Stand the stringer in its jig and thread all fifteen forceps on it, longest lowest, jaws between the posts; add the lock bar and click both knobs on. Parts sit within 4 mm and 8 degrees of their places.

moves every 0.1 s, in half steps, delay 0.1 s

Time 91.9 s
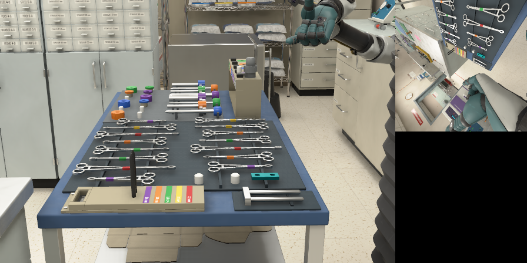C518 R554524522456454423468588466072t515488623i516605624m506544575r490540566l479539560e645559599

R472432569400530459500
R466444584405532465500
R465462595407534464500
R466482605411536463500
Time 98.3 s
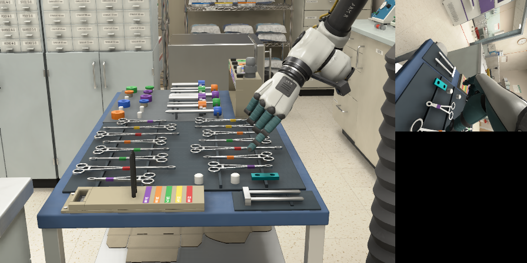C518 R532585495448584514474500404072t515488623i516605624m506544575r490540566l479539560e585555588

B496494558
B496495551
B497496545
B497496538
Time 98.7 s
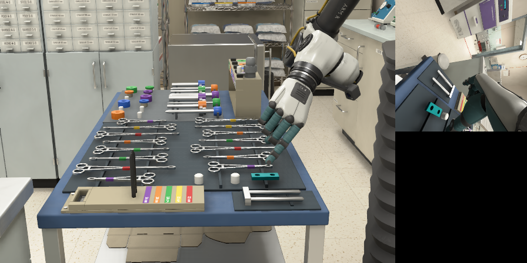C518 R537585479446584506489500401072t515488623i516605624m506544575r490540566l479539560e573555579

B498497531
B499498522
B499499514
hold
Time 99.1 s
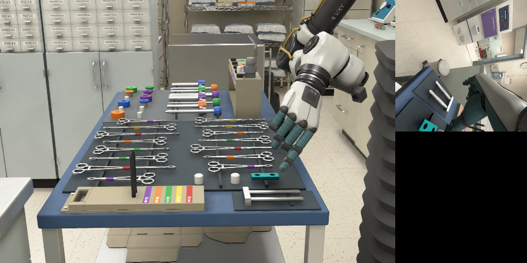C518 R540585472446584501498500400072t515488623i516605624m506544575r490540566l479539560e568555573

hold
hold
B500500500
hold
hold
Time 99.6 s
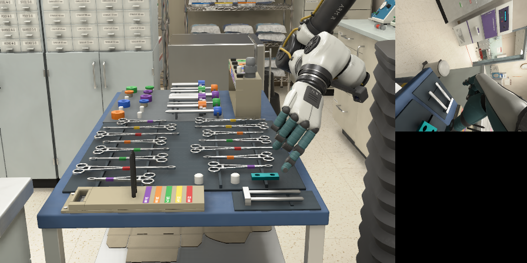C518 R540585471446584501498500400072t515488623i516605624m506544575r490540566l479539560e567555573

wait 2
R502502496501500504500t500510501i500490501
R500512494499500511500t500512501i500489501
R496530493499498527500t500513501i500486501
R492548491501498541500t500512500i500487500
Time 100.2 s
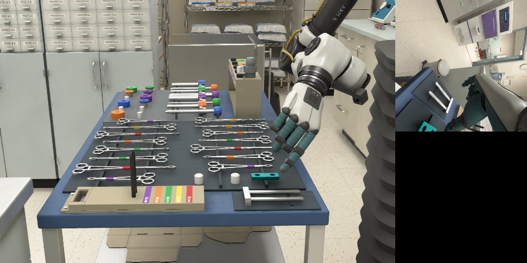C518 R540586471443582501498500400059t515496624i516597625m506544575r490540566l479539560e570557572

R491562489501498551500t500506500i500497500
R492564488503496553500t500511500i500490500m500500498r500500499l500500499
R495560491501496541500t500505500i500496500m500500499
R496548493502496527500t500504500
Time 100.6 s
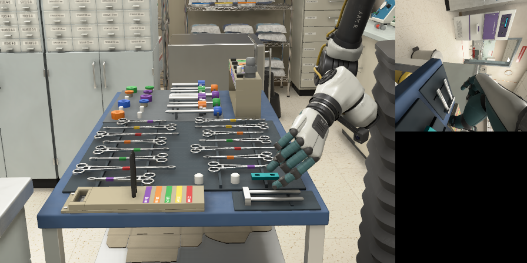C518 R537595469422563500499500400043t515507624i516587625m506544574r490540566l479539560e592565569

R496532495500498513500t500512499i500488499m500500499r500500499l500500499
R499516496t500499500i500499500m500500501r500500501l500500501
R500504497498500501500t500499500i500502500r500500501l500500501
Rt500495500
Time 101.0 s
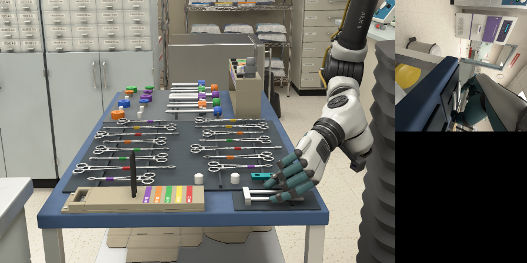C518 R536602469415553500501501400028t515517624i515576625m506544573r490540565l479539559e594566569

hold
R502498499
hold
R502500499
R503502497
R503504497
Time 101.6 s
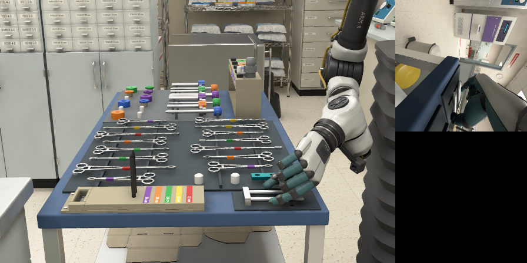C518 R536603469415553499501500400036t515512624i515582625m506544574r490540566l479539560e594565569

R502506496
R500506497
R500508497
R502508499
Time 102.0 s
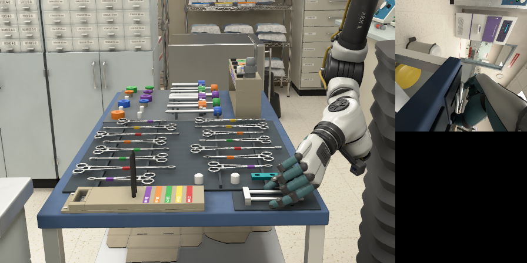C518 R536604469415553499501500400036t515512624i515582625m506544574r490540566l479539560e594566568

R502498499i500501500
hold
hold
hold
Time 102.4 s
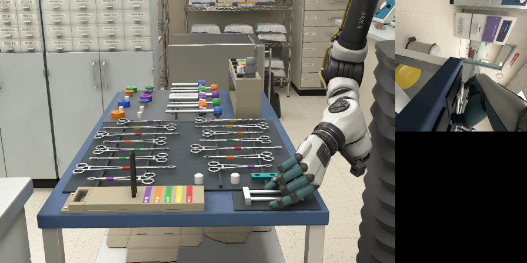C518 R536604469415553499501500400037t515512624i515582625m506544574r490540566l479539560e594566568

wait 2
R502496499t500503500i500497500
R502494499t500505500i500495500
Ri500495500
R500496497t500504500i500495500
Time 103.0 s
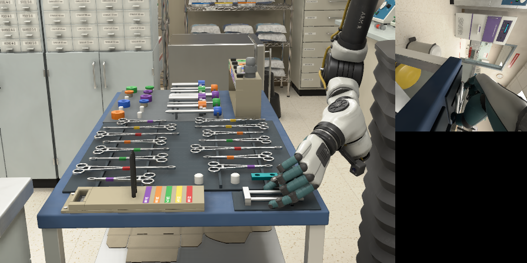C518 R536604469415553499501500400033t515514624i515580625m506544574r490540566l479539560e594566569

Rt500504500i500495500
hold
Rt500503500i500496500
Rt500504500i500496500
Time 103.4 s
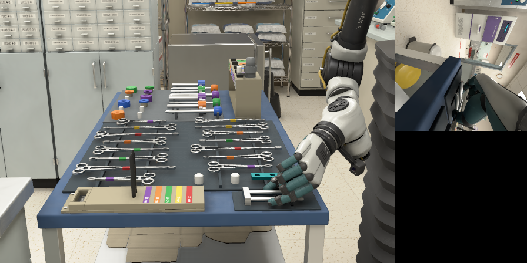C518 R536604469415553499501500400027t515518624i515575625m506544574r490540566l479539560e594566569

Ri500496500
Rt500499500i499500500
Rt501508498i501491498m500500499r500500498l500500499
Rt501518496i502482495m500500497r500500497l501500497
Rt502524494i503477493
R502496499m500500497r500500497l501501497
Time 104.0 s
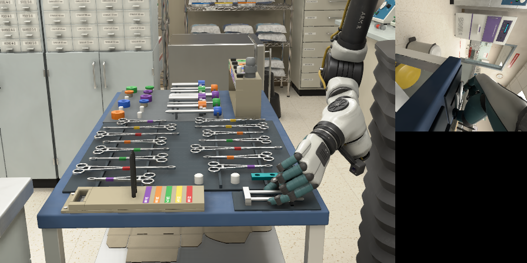C518 R536604469415553499501500400021t515521624i515571625m506544572r490540564l479539558e594566569

R502492499t502524494i503477494m500500497r500500497l501500497
R502480499m500500497r500500497
R502462499m500500497r500500497l500500498
R497448497497504500500m500500497r500500497l500500498
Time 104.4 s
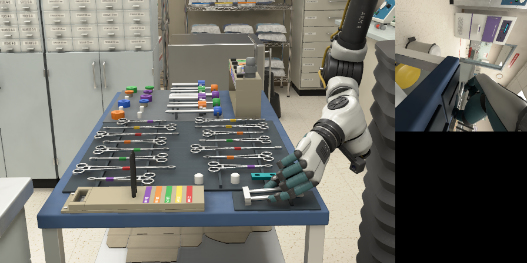C518 R536602469415553499501500400020t515522624i515570625m506544569r490540561l479539555e594565569

R492438494492508499500
R478442490479520497500m500500497r500501498l500501498
R463450487466534494500
R447460484452548493500m500500497
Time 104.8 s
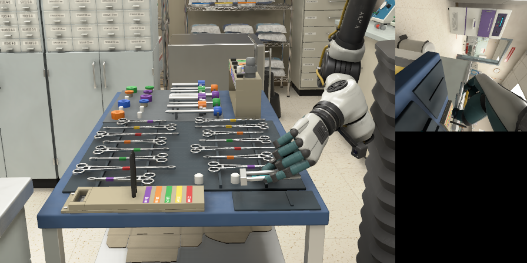C518 R533592468416554501493491401020t515522624i515570625m506544565r490540558l479540552e592565569

R436466480444558492500m500501498r499501499l500501499
R431468480438564492500
R429470478437564490500
R428470480436564489500r500501499
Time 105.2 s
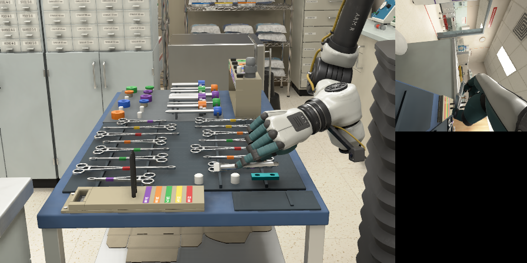C518 R521586465422562511457460419021t515522624i515570625m506545563r490541557l478541551e584568560

R425470480434566490500
R426470481434566490500
R428470483434568490500
R428468483436568489500
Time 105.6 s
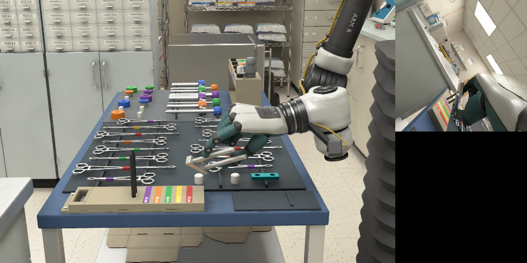C518 R508582462432572512429439465021t515522624i515570625m506545563r490542556l478541551e576569545

R428468483436566489500
R426470484436566489500
R427470485436566489500
R427470485436566489500
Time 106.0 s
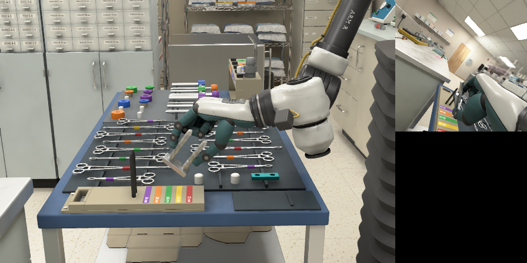C518 R494577459442581507422442524021t515522624i515570625m506545563r490542556l478541551e568567527

R429468487436566489500
R430468488437566490500
R430468488437564490500
R437472490440560491500
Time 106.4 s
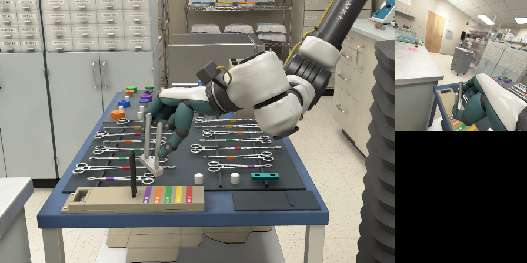C518 R482573456448586497436464568021t515522624i515570625m506545563r490542556l478541551e557559511

R445476491448552491500
R464482494464538494500
R479486497477522498500
R492490499489510499500
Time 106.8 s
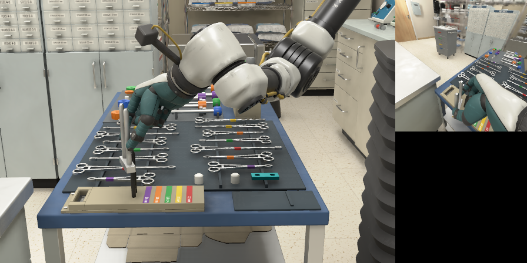C518 R470569454450585484465497594021t515522624i515570625m506545563r490542556l478541551e550549501

hold
hold
hold
hold
hold
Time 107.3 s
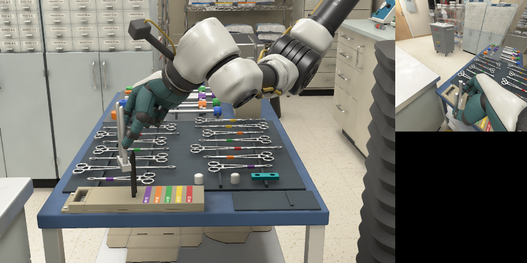C518 R470568453450585483468500595021t515522624i515570625m506545563r490542556l478541551e549547500

R504496505
R504494507
hold
hold
hold
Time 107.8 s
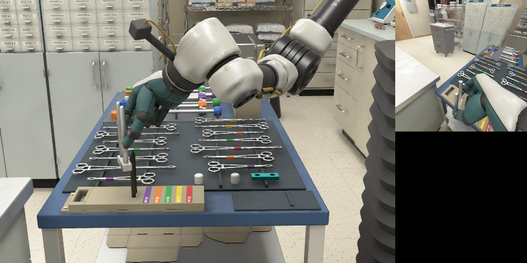C518 R470568454450585483467500595021t515522624i515570625m506545563r490542556l478541551e549547501

hold
B505500493
B514500481
B525500465
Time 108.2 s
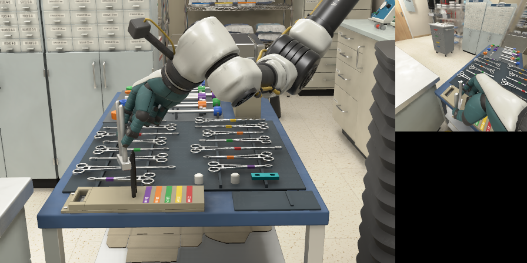C518 R469568456450585483469500595021t515522624i515570625m506545563r490542556l478541551e548547501

B533500453
B540499443
B544499439
B545499438
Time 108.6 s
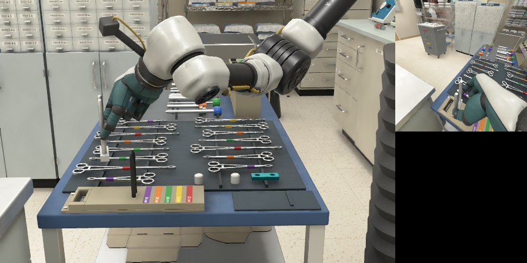C518 R457568466448585490482500598021t515522624i515570625m506545563r490542556l478541551e543547501

B542499441
B536499449
B527500462
B517500476
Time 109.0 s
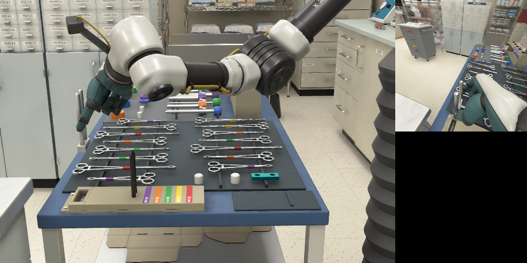C518 R446569480447585499497500600021t515522624i515570625m506545563r490542556l478541551e536547502

hold
hold
hold
hold
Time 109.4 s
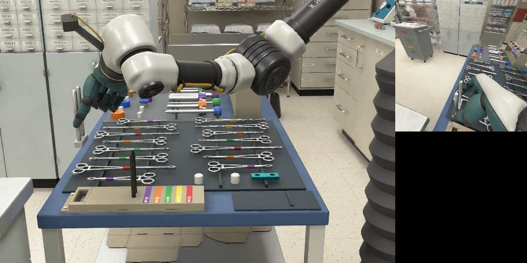C518 R445568484447585500500500600021t515522624i515570625m506545563r490542556l478541551e534547503

hold
R500498497
Rt501523494r500501499
hold
